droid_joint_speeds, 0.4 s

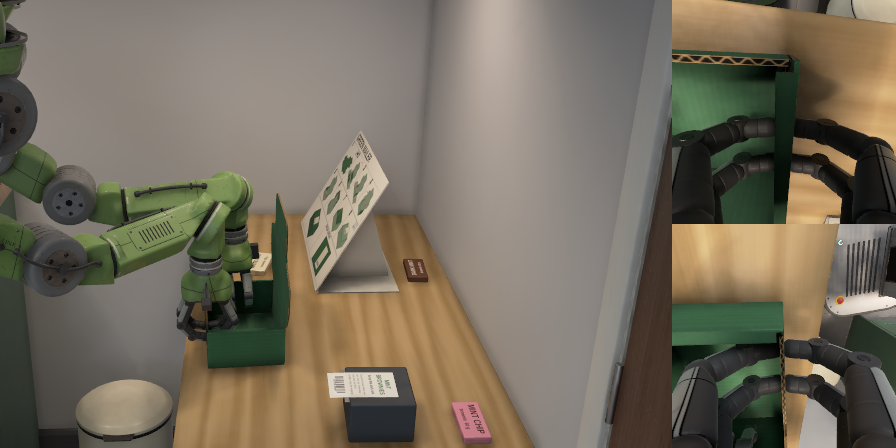R joints -27 -25 70 49 41 -111 -107, 423 3 47, 2 11 -99, -99 16 0, 0, tips 19 -7 130, 18 6 131, -18 6 131, -18 -8 131. L joints -5 -8 49 54 36 -110 -57, 521 158 25, 7 -1 -100, 14 99 0, 9, tips 18 11 127, 18 -14 126, -18 -14 127, -18 10 127. Torso joints 769. Base. Camera 162 -1429 861, 31 87 -37, 95 -32 4

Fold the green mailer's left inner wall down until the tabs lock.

[0.00, -0.01, 0.00, 0.01, 0.00, 0.00, 0.00, 1.00, 0.000, 0.000, 0.000, 0.000, 0.000, 0.000, 0.000, 0.000, 0.000, 0.000, 0.000, 0.000, 0.00, -0.10, 0.26, 0.05, 0.17, -0.31, 0.17, 0.74, 0.000, 0.037, 0.009, 0.000, -0.025, 0.010, 0.000, -0.023, 0.008, 0.000, 0.044, 0.010, 0.001, 0.000, 0.000, 0.000]
